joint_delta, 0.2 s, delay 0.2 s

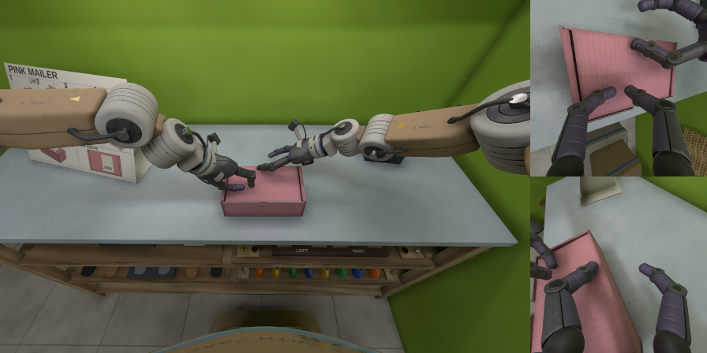R joints 93 14 -137 67 14 21 -156, 537 -7 77, 23 80 -56, 88 -42 -24, 61, tips 0 -39 146, 0 39 147. L joints 93 26 -100 105 -50 -11 -102, 434 53 90, 27 -46 -85, -2 -88 48, 11, tips 0 17 146, 0 -11 145. Torso joints 487. Base. Head 0 50. Camera 96 0 532, 64 0 -77, 0 -100 0

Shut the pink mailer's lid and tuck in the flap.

R497495498501490468501483t500511500i500497500 L496499498486505504489525t500500500i500475506 B500500500
